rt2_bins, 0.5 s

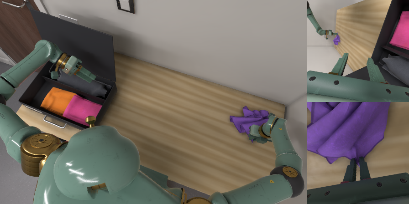R 515 -501 814, 1 0 -100, 8 -100 0, 10. L 436 328 1021, -1 -82 -57, 1 57 -82, 50. Base. Camera 76 -100 1838, 39 13 -91, 36 -93 2

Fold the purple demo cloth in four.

0 128 128 128 126 128 128 255 128 128 128 128 128 128 140 128 128 128
